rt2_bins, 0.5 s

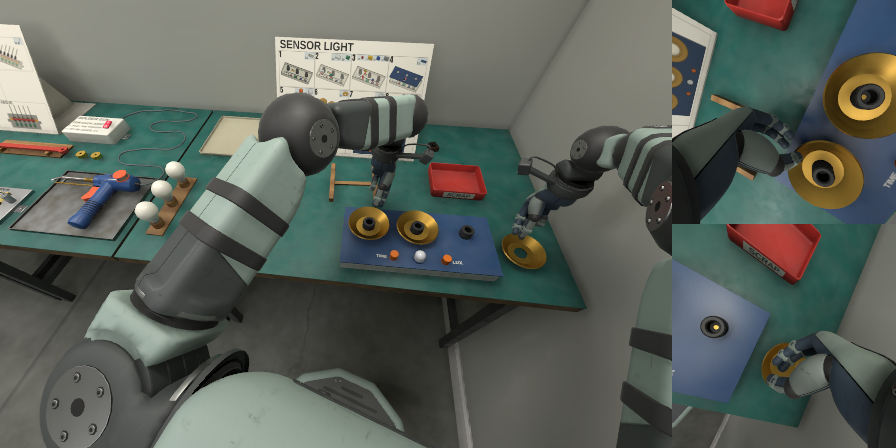R 559 -220 82, -60 5 -80, 79 -12 -60, 13, tips 13 27 104, 20 52 105, 6 52 105, -8 33 55. L 545 89 59, -68 2 -73, -73 -1 68, 16, tips 13 -25 104, 20 -55 104, 5 -52 105, -8 -35 50. Base. Head 22 54. Camera 123 27 547, 54 22 -81, 37 -93 0

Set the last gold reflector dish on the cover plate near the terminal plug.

0 149 138 118 130 134 242 206 128 123 130 128 131 129 128 131 129 128 128 129 119 128 157 128 128 128 208 128 127 128 128 129 128 128 128 128 128 129 132 128 128 128 128 128
